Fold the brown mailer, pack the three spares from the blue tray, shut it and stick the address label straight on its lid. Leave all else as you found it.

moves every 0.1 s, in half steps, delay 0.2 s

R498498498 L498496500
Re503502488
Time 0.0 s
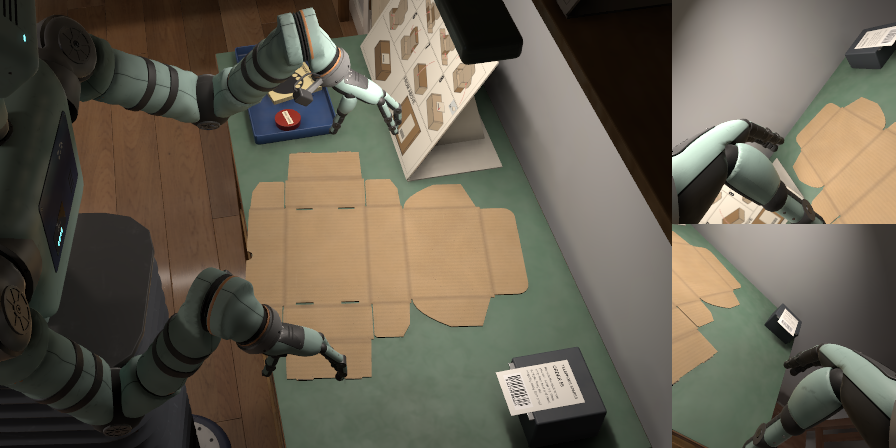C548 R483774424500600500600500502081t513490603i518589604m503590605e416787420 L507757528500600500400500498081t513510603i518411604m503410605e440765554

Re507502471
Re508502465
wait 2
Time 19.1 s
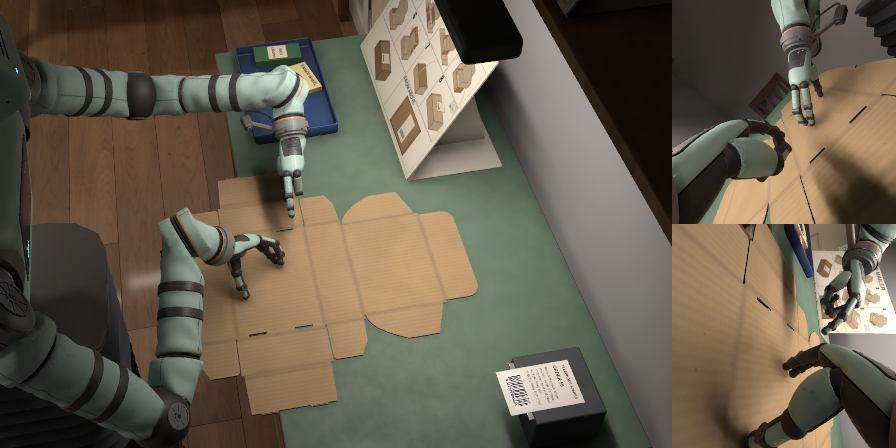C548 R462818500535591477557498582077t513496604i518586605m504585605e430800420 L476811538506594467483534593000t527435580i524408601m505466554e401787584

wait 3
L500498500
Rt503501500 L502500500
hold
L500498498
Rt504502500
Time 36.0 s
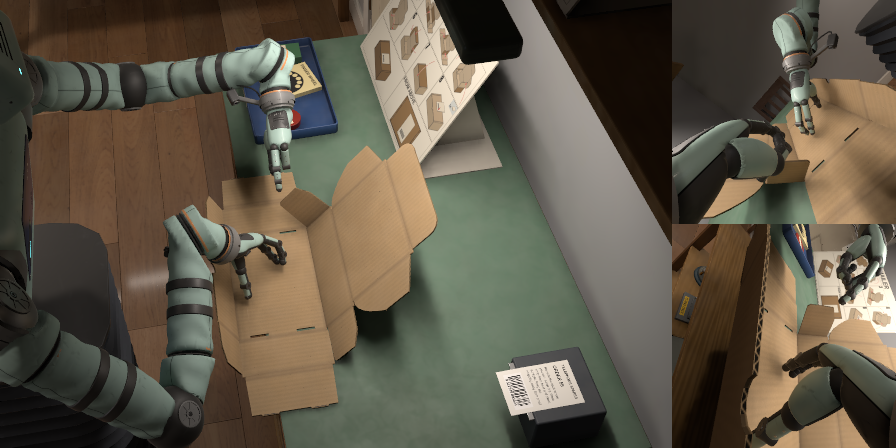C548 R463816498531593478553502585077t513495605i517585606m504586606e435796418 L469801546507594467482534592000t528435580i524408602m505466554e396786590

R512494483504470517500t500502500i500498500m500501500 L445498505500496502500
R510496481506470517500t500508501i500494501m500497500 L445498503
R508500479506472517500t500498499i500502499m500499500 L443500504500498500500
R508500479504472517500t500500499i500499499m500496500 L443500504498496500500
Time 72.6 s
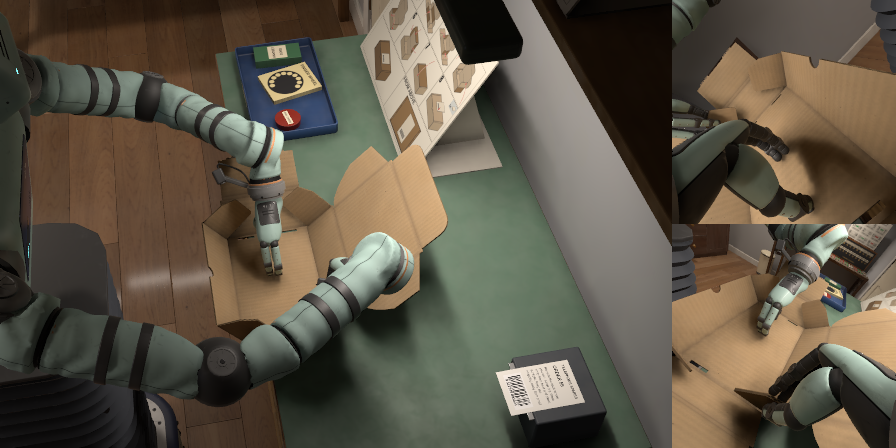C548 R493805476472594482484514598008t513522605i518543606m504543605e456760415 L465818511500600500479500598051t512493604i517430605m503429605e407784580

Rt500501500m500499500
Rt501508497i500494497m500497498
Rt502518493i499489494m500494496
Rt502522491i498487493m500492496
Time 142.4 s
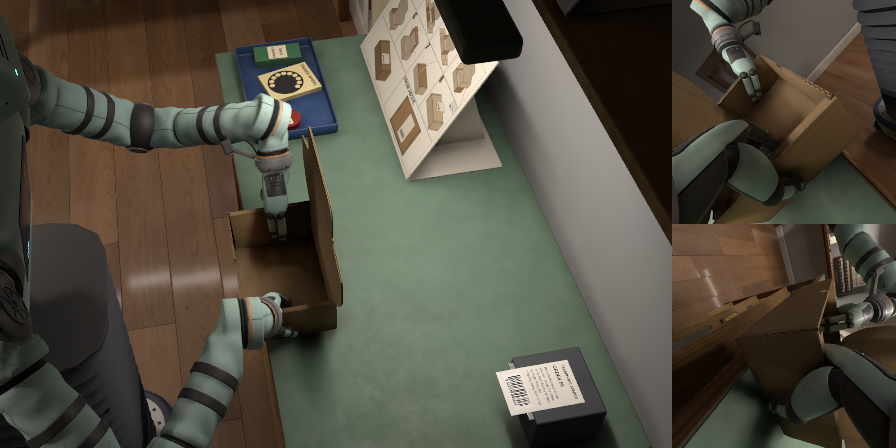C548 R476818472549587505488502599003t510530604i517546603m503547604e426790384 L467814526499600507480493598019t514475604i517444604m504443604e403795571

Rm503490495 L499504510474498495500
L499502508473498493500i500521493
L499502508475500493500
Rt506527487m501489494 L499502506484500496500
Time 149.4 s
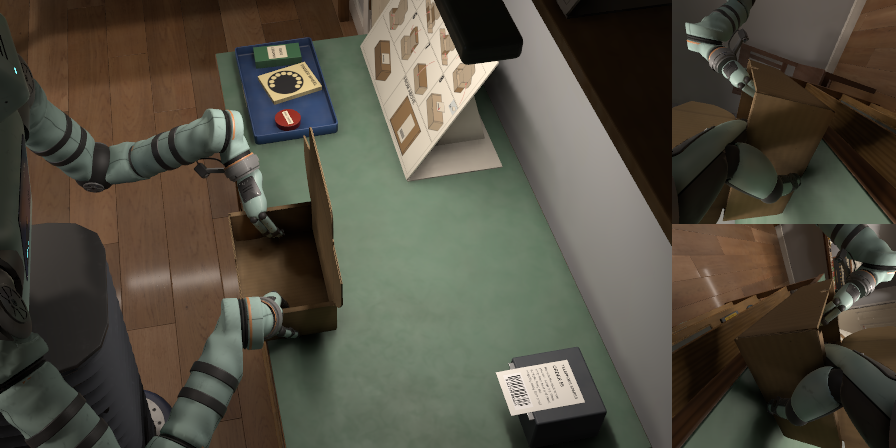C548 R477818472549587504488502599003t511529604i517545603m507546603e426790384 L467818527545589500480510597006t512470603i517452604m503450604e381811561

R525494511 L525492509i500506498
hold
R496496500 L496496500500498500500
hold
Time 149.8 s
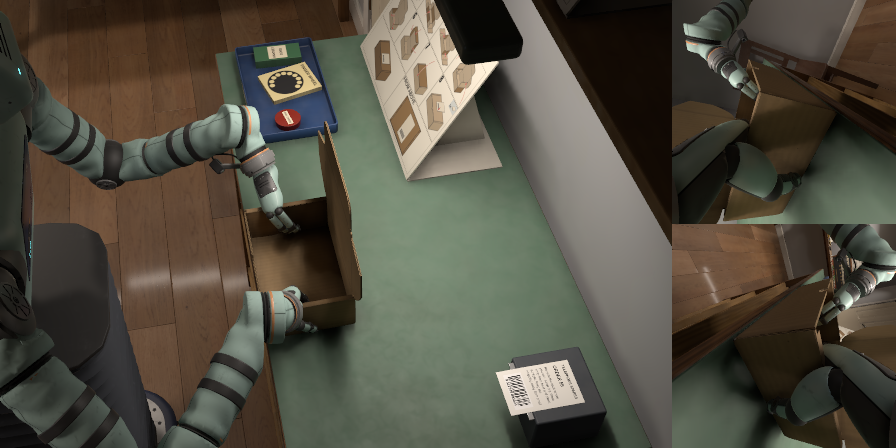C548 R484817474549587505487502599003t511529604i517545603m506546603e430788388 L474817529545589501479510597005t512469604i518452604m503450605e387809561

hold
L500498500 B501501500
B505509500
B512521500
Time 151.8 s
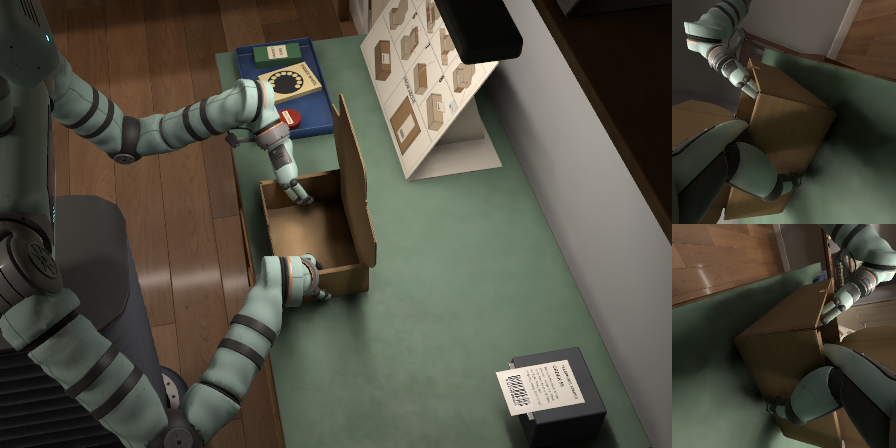C548 R490817491549587505487501599003t511529604i517545603m506546603e436788405 L480816546545589501478509597005t512469604i518452604m503450605e393809578

R498506500t502511497i500495498m499495498 L496506500t500496499i500502500m500501500
Rt500499500i501500500m500501500 Lt501500500i500499500m500499500
Ri501501500 Lt501501500
Rt501499500i500502500m501502500 Lt501502500i500498500m500498500
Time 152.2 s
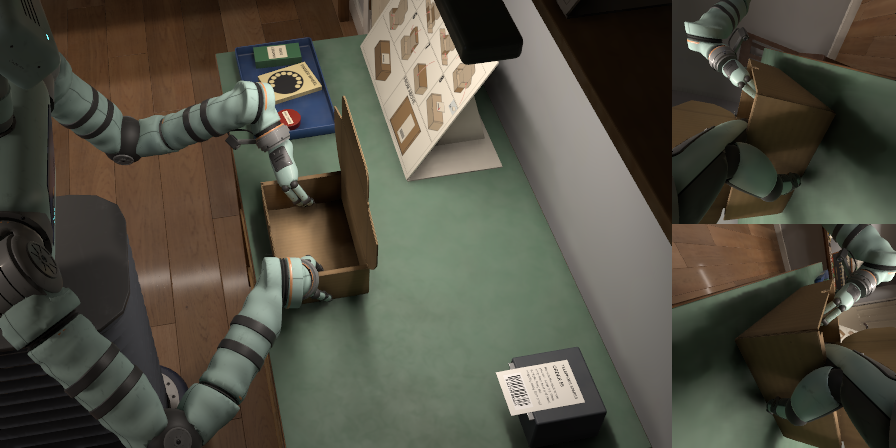C548 R490818491549587505487502599004t511529604i516545603m506546603e436788405 L480817546545589501478510597006t511469604i517452605m503450605e392809578

Rt501499500i500502500m501502500 Lt501502500i500497500m500497500
Rt501496499i500505500m501504500 Lt501504500i500495500m500495500
R498500500t501494500i501510502m500505501 Li500495500
Rt501496500i501512502m499506501 Li500497500
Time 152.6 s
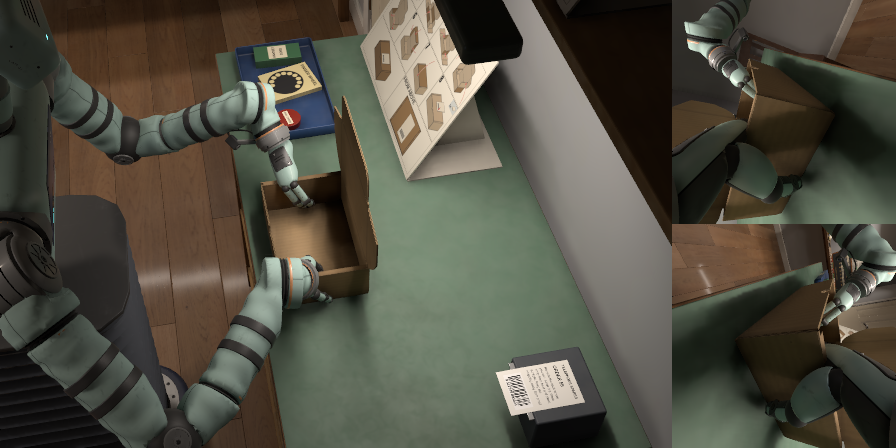C548 R490818491549587505487502599008t511526605i517547603m506548603e436788405 L480818546544590501478510597010t512472604i518450605m503448605e393809578

Ri501513502 Lt500502500
Rt501500500i501513502m499503501 Lt500502500i500499500
Ri501512502m498501501
Ri501511502 Lt500502501i500499501
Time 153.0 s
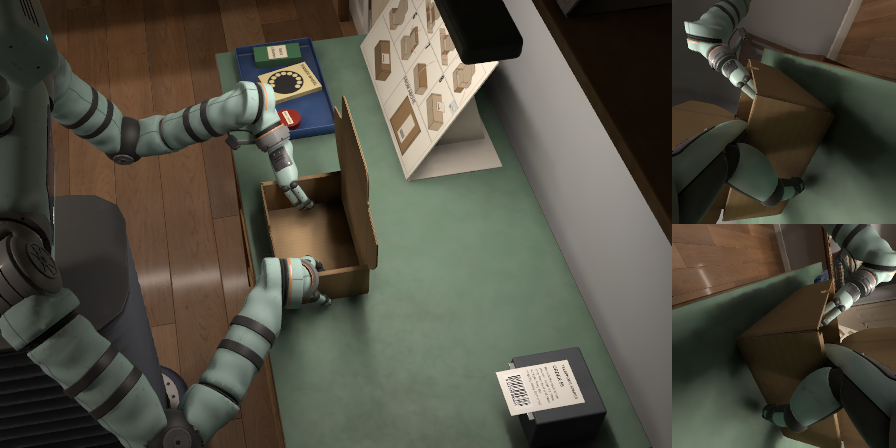C548 R490818491549587505487501599019t512522604i517553604m506555604e436788405 L480818545544590501478510597018t512475604i518445605m503444605e393809578

Ri501510502 Li500499501
Ri501510502m499500500
Rt500498500i501512502m500503500 Lt501501500i500498500m500498500
R500490500501502510500i502512502m500503500 L500484502497498510500t501503500i500495500m500496500
R500476498504504524500t500498500i502512501m500503500 L500464504491494525500t500501500i500497500m500499500
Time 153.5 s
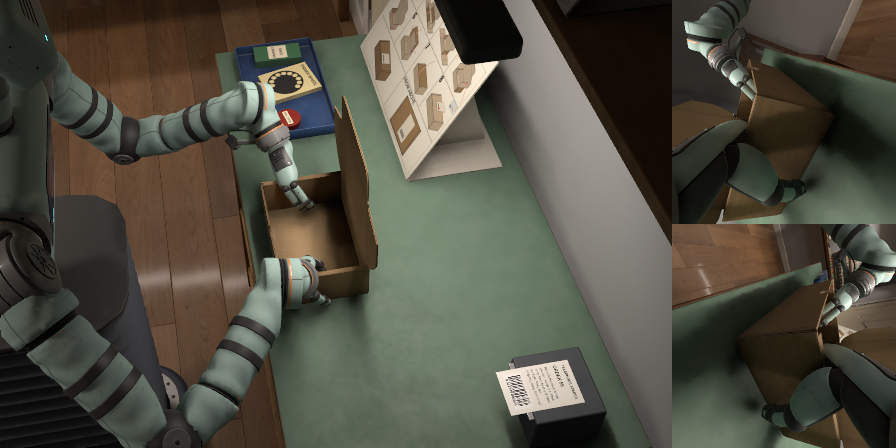C548 R490817490549587505487501599022t513522604i517558605m504556605e436788405 L480818545544590501478510597021t512478605i518444605m503444605e393809578

R502464496503506530500t500496500i500504500m500504500 L498448504489492531500t500505500i500495500m501495500
R498456496505506533500t500496500i499495499m500504500 L496438504491492533500i500497500
R497446494505504533500i499493499 L495428508491494533500m500497500
R499436492505506535500i499494499 L493422511489494531500t500501500e552442539
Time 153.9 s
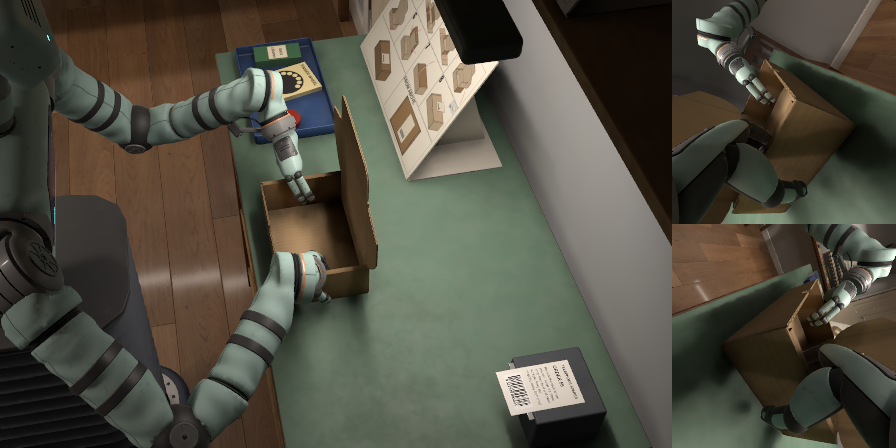C548 R490814490536593506490498599033t512520604i519570606m504560605e440784404 L480812546530595498473511596027t513480605i518440605m503441605e399804582

R499432490507508533500 L489434527491494525500t500503500i500497500m500497500e532450539
R499430486507510531500 L483454545494494518500t500501500i500499500m500499500e508460545
R497440474506516523500i500499500 L475472564499496510500t500506500i500494500m500494500e487474547
R496458457505526513500 L470486577502498504500t500501500i500499500m500499500e473484546
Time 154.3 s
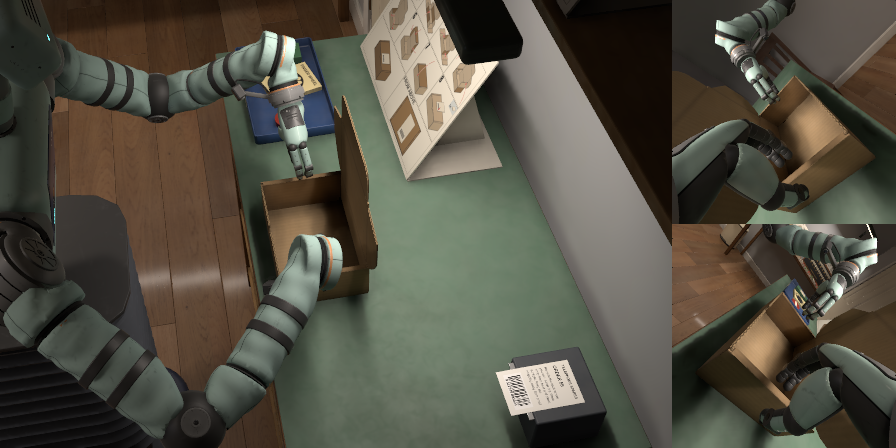C548 R489801488512599509496491600033t512517604i518563605m504562605e446774404 L478797549508599492466510593033t513483605i518437605m503437605e409792592

R497470447504532504500 L468494579502498502500t500506500i500494500m500495500e466488543
R498476441504534500500 L470496579502498502500t500501500i500499500m500499500e466488541
R498478440504536498500 L478500582504498500500t500507500i500494500m500494500e470486535
R498480440502536498500 L485504585504498500500t500502500i500499500m500499500e477486530
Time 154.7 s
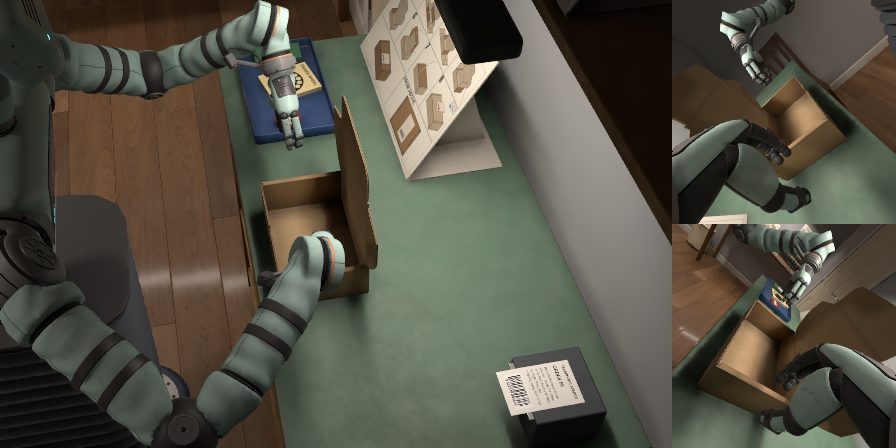C548 R489791480502599512516488598033t512517604i517562605m504562605e443767395 L472793565503600492463509592041t512487605i518433605m503434605e403788603

R498478438502536498500 L491508586504498502500t500506500i500495500m500494500e484484522
R496478439504536498500t500501500i500499500m500499500 L497512586504498502500t500502500i500499500m500499500e490484517
R498478440504536498500t501503500i500498500 L498512584504498502500t500507500i500494500m500494500e494484516
R498480441502534500500t500501500i500499500 L498514584504498502500t500502500i500498500m500498500e499484514
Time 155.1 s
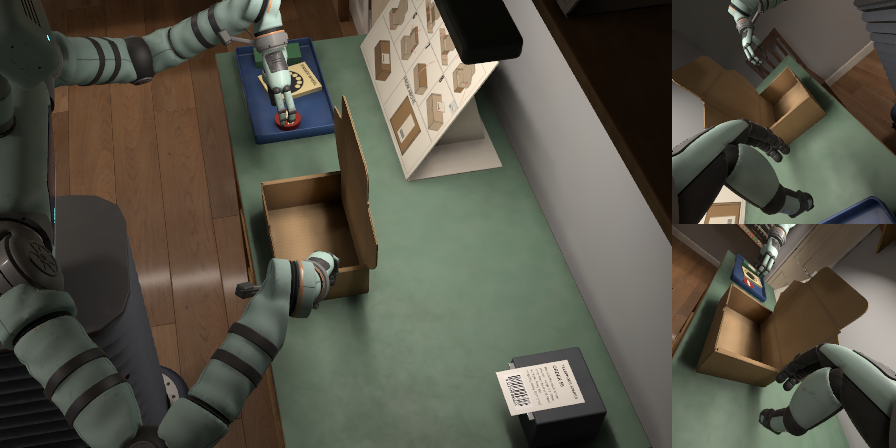C548 R489787467507599513542485589033t512517604i518562605m504562605e434762383 L469794584502600494461506592050t512492605i518429606m503429605e397785610

R498486462502522500500 L500514584506498501500t500507500i500493500m500493500e503482510
R497494486t500499500 L499514586506498501500t500503500i500497500m500497500e507480509
R498498498500502500500 L500516584504498500500t500507500i500493500m500492500e511480507
L500516584504498500500i500494500m500497500e518478506
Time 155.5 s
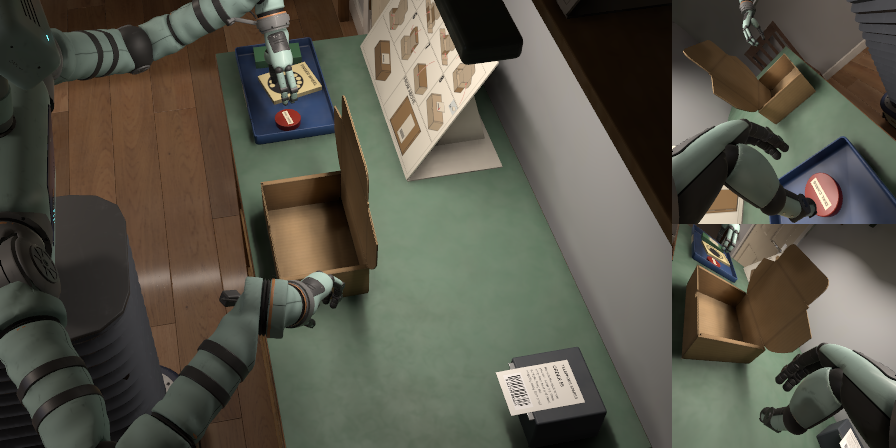C548 R489783455511598514562482577031t513518604i517561605m504562605e424756375 L469798603501600496460504592060t512497605i518424606m503424605e396781613

L500516584506498501500t501507499i500493499m500492500
L498516582506498503500t501510497i500491497m500489499
L499508554t500513495i500488495m500486496
L498500518m500490496
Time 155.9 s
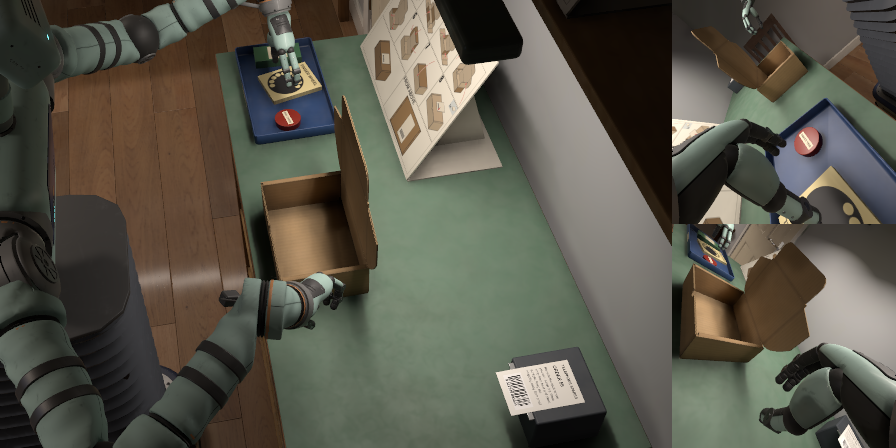C548 R489783455511598514562482576031t512517604i517561605m504562605e424756374 L469802622500600498459502591075t512504605i518416606m503418605e399776615

Lt500506497
L498496498
Li500499499
hold
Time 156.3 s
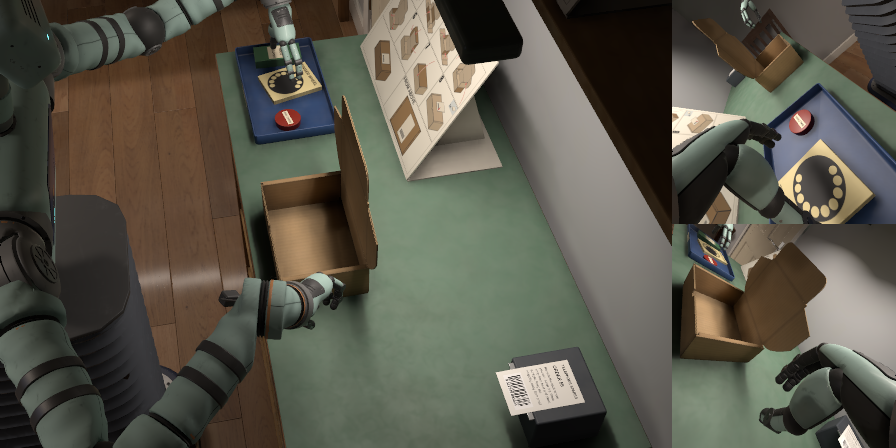C548 R489783455511598514562482576031t512517604i517561605m504562605e424756374 L469804629500600499458500591081t513517600i518404601m503404602e401773615

hold
R498498496
hold
hold
hold
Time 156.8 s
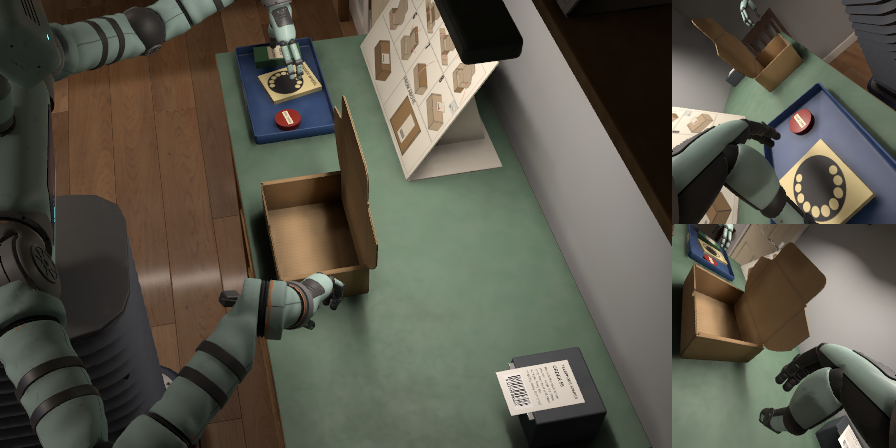C548 R489783455511598514562482576031t512517604i517561605m504561605e424756374 L469804629500600500458500591081t513517600i518404600m503403601e401773615

L506526503i500501501m500501500
L512552505
L508552503
L502540500
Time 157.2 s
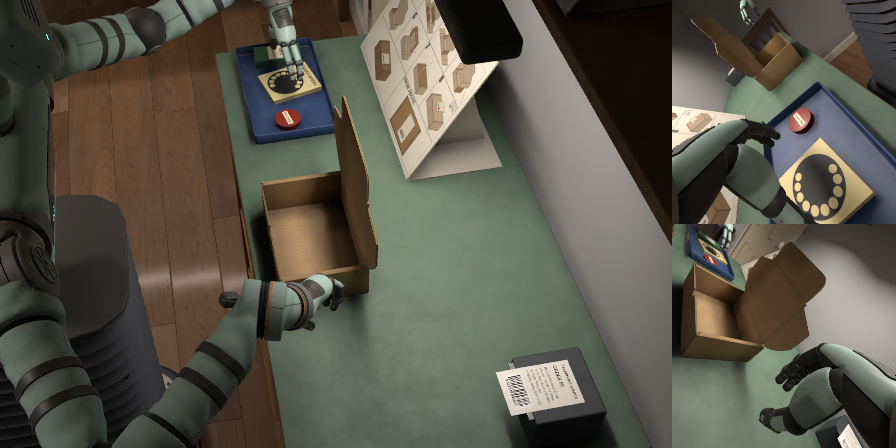C548 R489783454511598514562482576031t512517604i517561605m504561605e424756374 L470806630500600500458500591081t513517600i518404600m503404601e402773614

L498528500
L496518500t500498501i500504502m500502501
L498508500t500492504i500509504m500507504
L498502498t500489505i500512504m500511504
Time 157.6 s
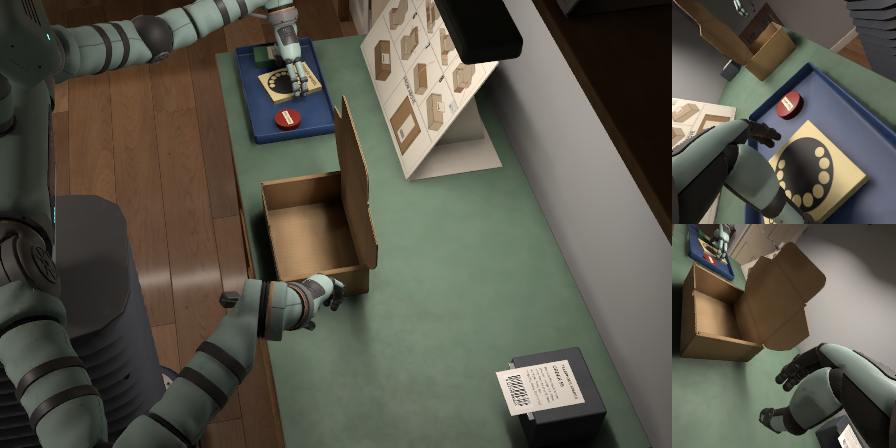C548 R489783455511598514562482576031t512517604i517561605m504562605e424756374 L471816630499600499458500591081t513517600i518404601m503404601e405775612

Lt500489504i500508503m500511503
Lt500498501i500498500m500499500
Lt500493502i499501501m500498500
Lt500488503i499507502m500499500
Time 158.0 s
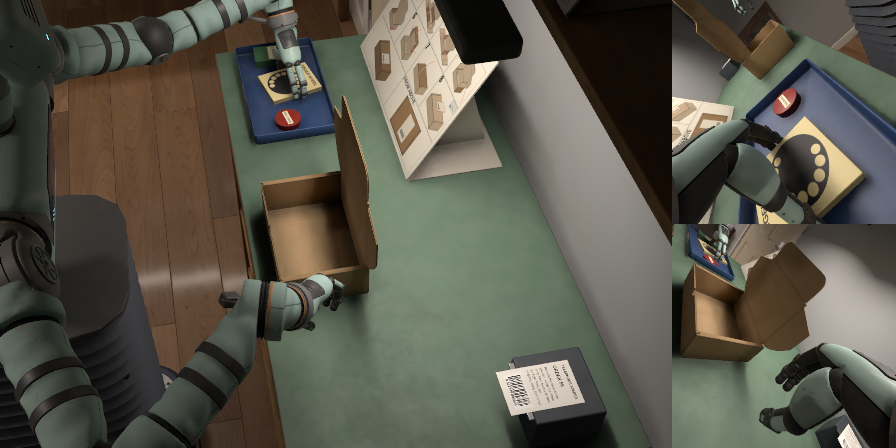C548 R489783454511598514562482576031t512517604i517561605m504561605e424756374 L471818630500600500458500591081t513512603i518412604m503412605e405776611

L498500500t501487502i499510502m500502500
Lt501488503i500511503m500505501
Lt501485504i500513504m500508502
hold
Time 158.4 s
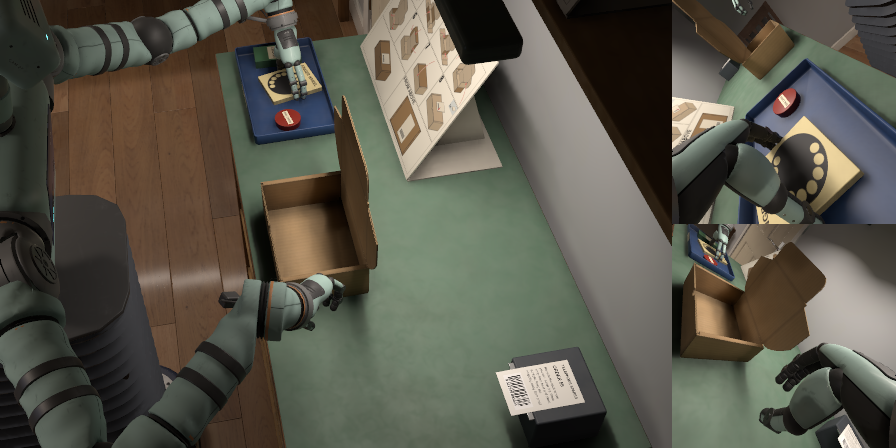C548 R489783454511598514562482576031t512517604i517561605m504561605e424756374 L471818630500600500458500591081t513510603i518411604m503410604e405775611

Lm500506501
L496500502
L496484502
L496460500
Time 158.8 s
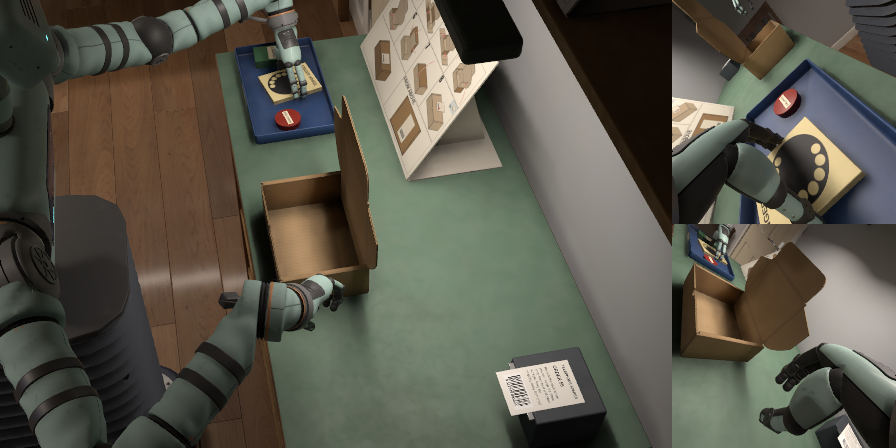C548 R489783454511598514562482576031t512517604i517561605m504561605e424756374 L471817630500600500458500591081t513511603i518412605m503412605e405775611

L497442488500496498500
L497436470500490498500
L496446443500480500500e468528503
L494462419500472500500e462542494
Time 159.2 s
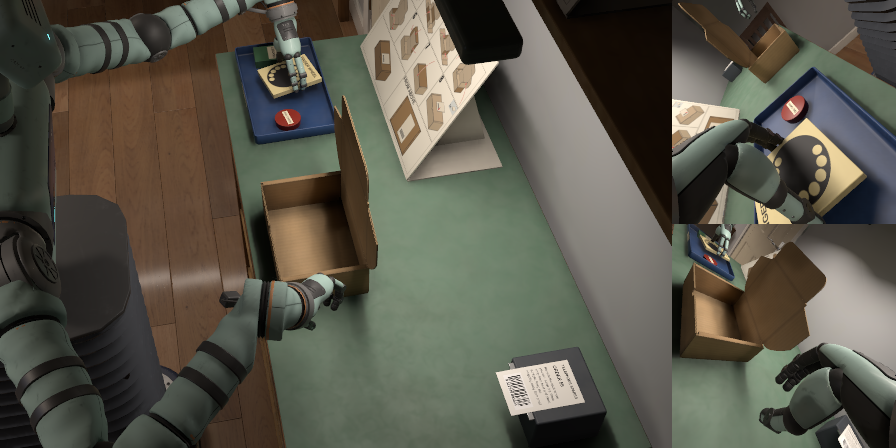C548 R489783455511598514562482576031t512517604i517561605m504561605e424756374 L471811629500600500457500590081t513511603i518412605m503413605e403775613

L495472407498468500500e461544490
L496476403498468500500e469538489
L496478403498468500500e477534486
R498496500 L496476403498466500500e485528484
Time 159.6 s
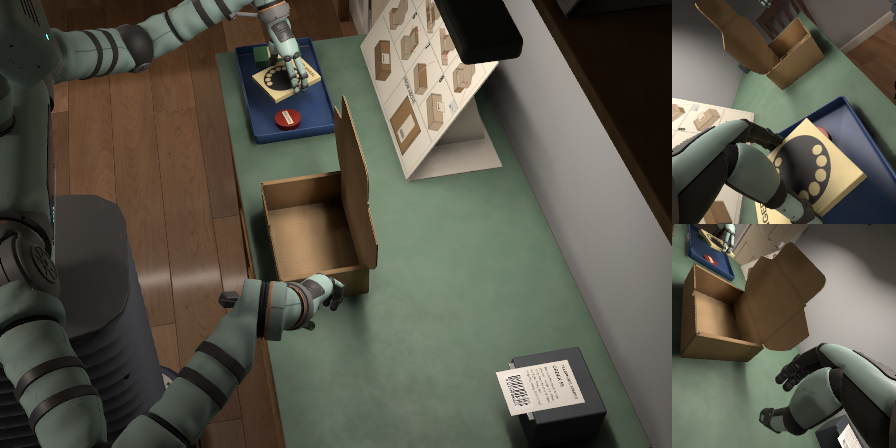C548 R489783454511598514562482576031t512517604i517561605m504561605e424755374 L470802614500600501441499580081t513511603i518412605m503413605e394783613

L496476403498466500500e493522485
L496478403498468500500e501516486
L498478403498468500500e512512483
L501480406498466500500e522508480
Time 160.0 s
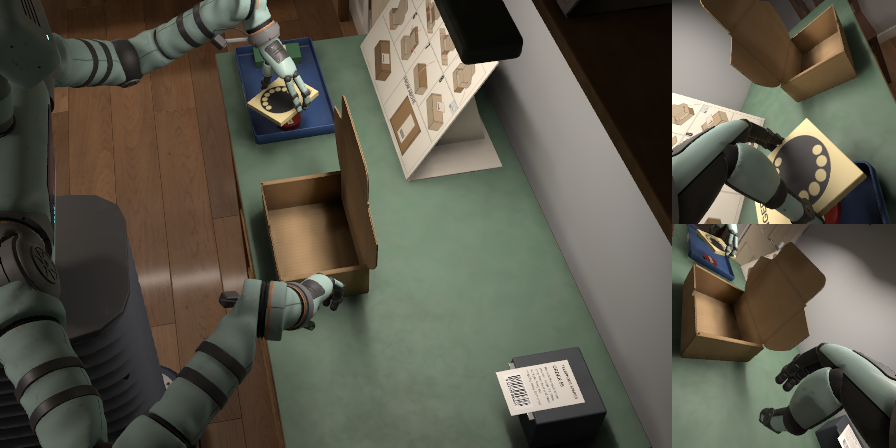C548 R489783455511598514562482576031t512517604i517561605m504561605e424756374 L470797592500600501422499563081t513511603i518412605m503413605e390789610

L507488408498466500500e533508475
L517494409498468498500e544508466
L521498412498468498500e550506459
L523498412498466500500e555506451
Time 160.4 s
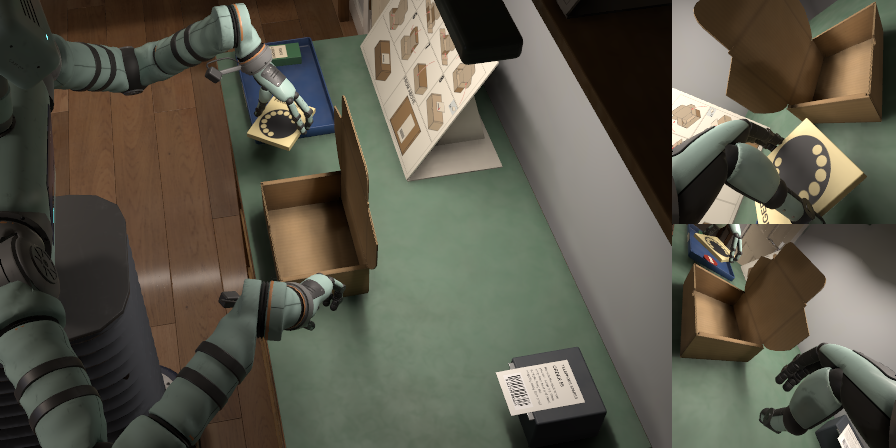C548 R489783454511598514562482576031t512517604i517561605m504561605e424756374 L470794571499600501409499541081t513511603i518412605m503413605e395791606

L523500412498466500500e558504444
L523500412498468500500e557502435
L523500414498468500500e556502427
L523500414500466498500
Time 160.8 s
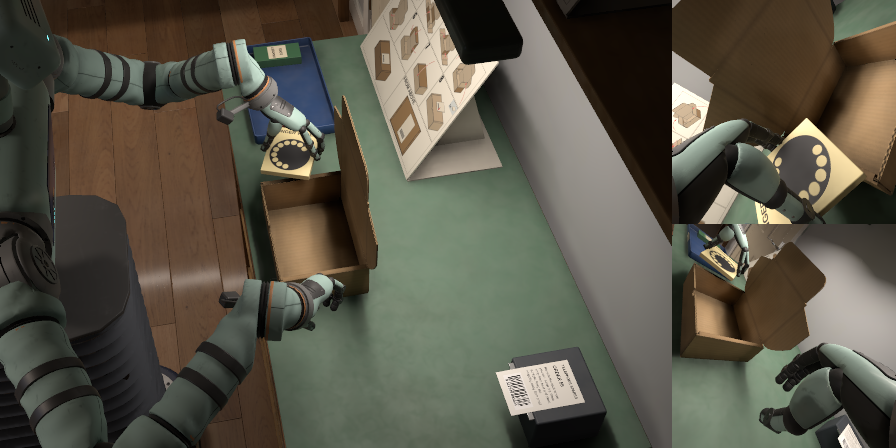C548 R489783454511598514562482576031t512517604i517561605m504561605e424756374 L476794551500600501401499516081t513511603i518412605m503413605e407792596

L523500412500466498500
L523498416498468498500
L514498445498480500500
L502498480
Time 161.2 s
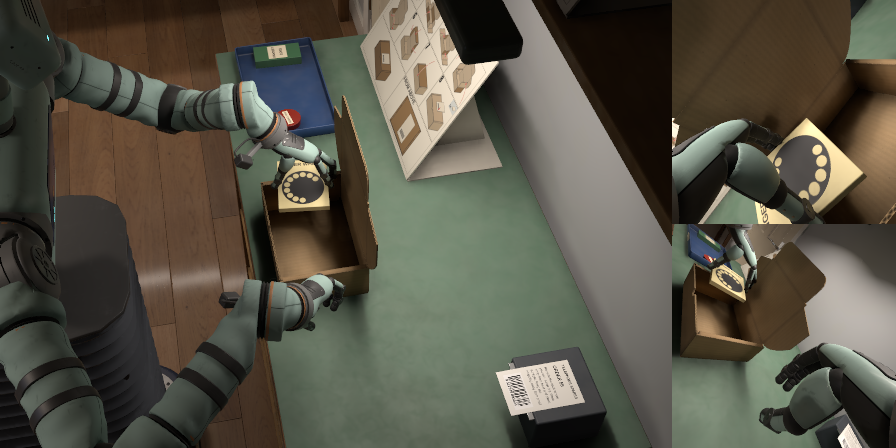C548 R489783454511598514562482576031t512517604i517561605m504561605e424755374 L482795532500600501400500491081t513511603i518412605m503413605e418792578

hold
L496496504500500498500
hold
L498498500
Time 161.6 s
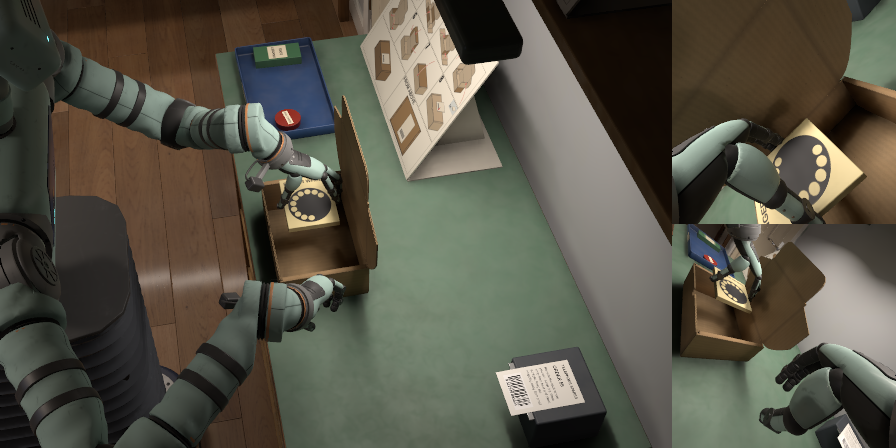C548 R489783454511598514562482576031t512517604i517561605m504561605e424755374 L484795524500600500402500482081t513511603i518412605m503413605e421791570

L498522502
L498548504
L498560504
L496560502
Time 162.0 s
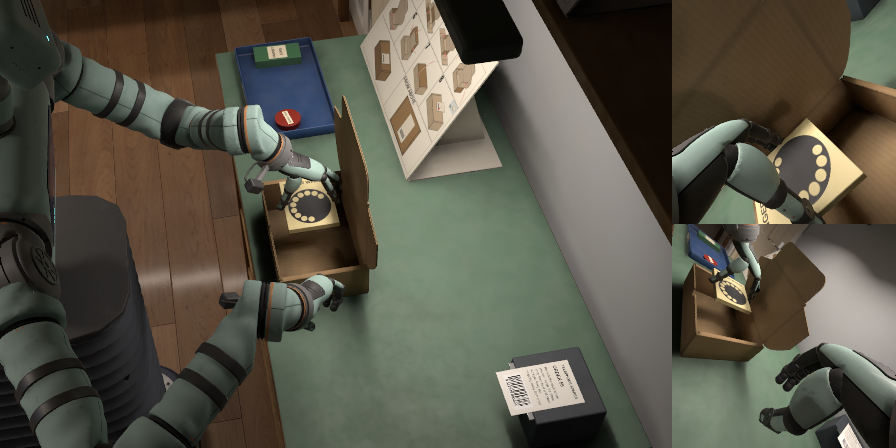C548 R489783454511598514562482576031t512517604i517561605m504561605e424756374 L484798524500600501402500482081t513511603i518412605m503413605e421792570

L496554502
L498548502
L498536502
L498526502t500486503i499509502m501503500
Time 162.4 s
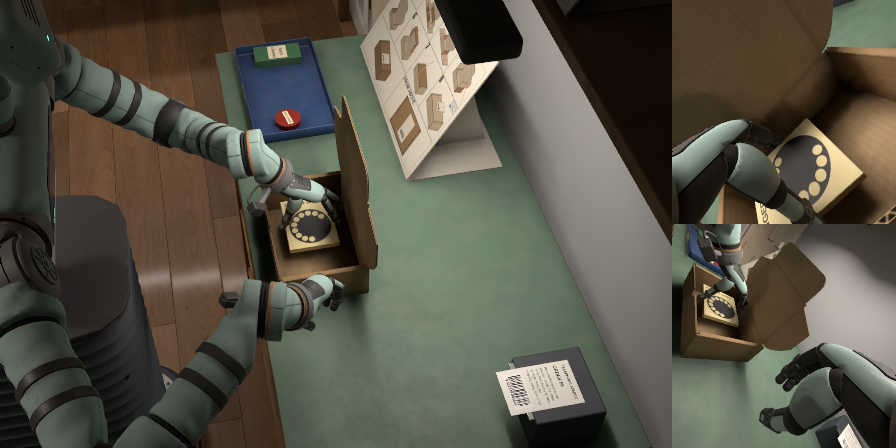C548 R489783454511598514562482576031t512517604i517561605m504561605e424756374 L483811524500600501402500482081t513511603i518412605m503413605e416795574

L498514502t500494502i499504501m500501500
L498504502t500501500i500499500m500499500
hold
Lt500501500i500499500m500498500
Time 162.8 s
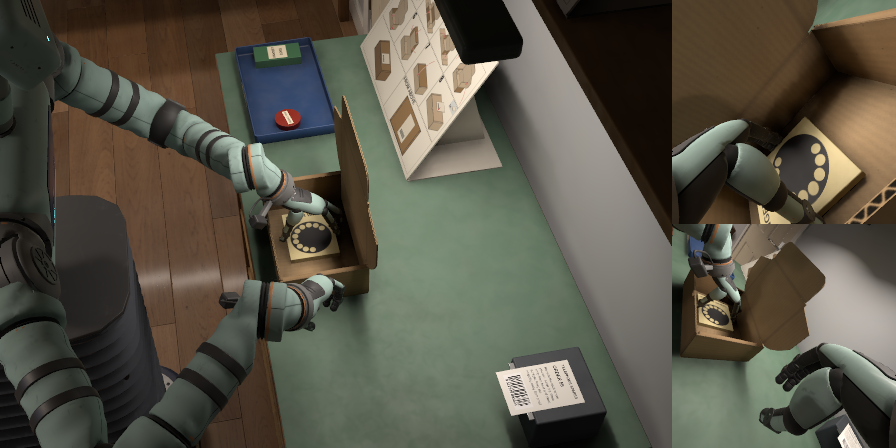C548 R489783454511598514562482576031t512517604i517561605m504561605e424756374 L483818524500600501402500482081t513511603i518412605m503412605e415796575

Lt500501499i500498499m500497499
Lt500504498i500496498m500495498
Lt500506496i500491495m500491496
Lt500504498i500490494m500494497
Li500493495m500497498
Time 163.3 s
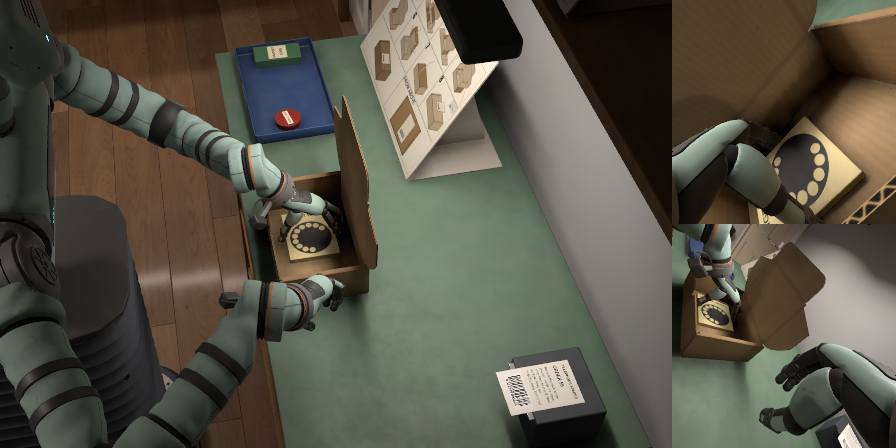C548 R489783454511598514562482576031t512517604i517561605m504561605e424756374 L483818524500600500402500482081t513514602i518409604m503409604e414796576

Li500497498
hold
L496496502e504494504
hold
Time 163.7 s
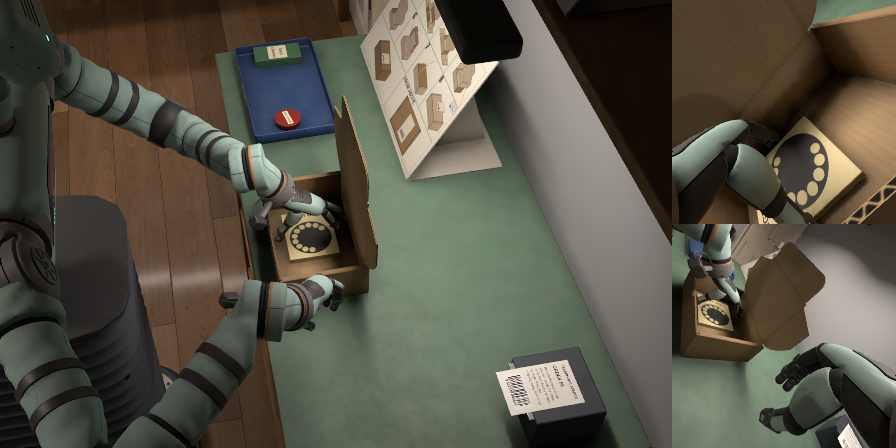C548 R489783454511598514562482576031t512517604i517561605m504561605e424756374 L483818524500600500402500482081t513518600i518405601m503403601e414796576

Lt500499500i500497498
L498496502i500497498
hold
L498486502i500497498
L496464502
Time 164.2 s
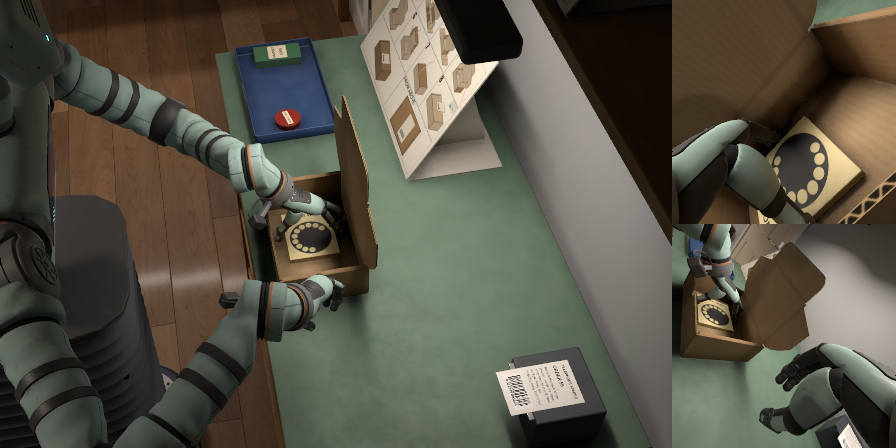C548 R489783454511598514562482576031t512517604i517561605m504561605e424756374 L483818524500600500402500482081t513517600i518405602m503403601e415796576

L496440500
L494418499
L491412507500498500500e522486480
L487428527500496500500e515490493
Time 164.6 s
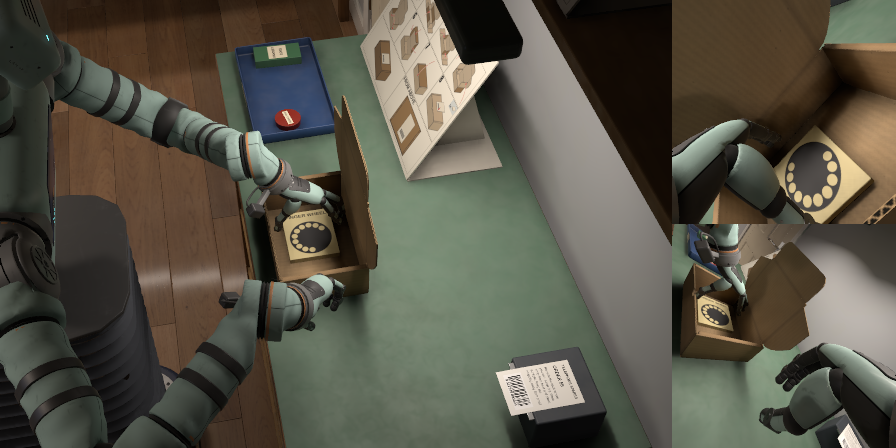C548 R489783454511598514562482576031t512517604i517561605m504561605e424755374 L483809524500600500402500482081t513517600i518406602m503403601e416795575

L483450551500494500500t500497502i500502501m500504503e497500510
L476472574500492500500t500497501i500505501m500501500e481508530
L473488590500492500500t500499500i500504502m500501501
L472492594500492500500t500496502m500505502
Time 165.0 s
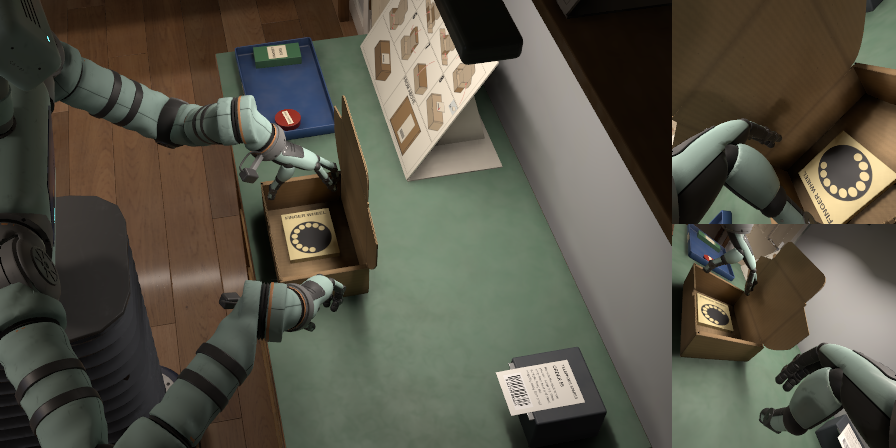C548 R489783454511598514562482576031t512517604i517561605m504561605e424756374 L480795532501600500402500478081t513516601i517407603m503405603e418794573

L472492594502490502500t500497501i500502501m500502501
L472492594502490502500t500501500i500502501
L472492594502490500500t500497501i500505501m500504501
L472494594500490500500t500497502i500503501
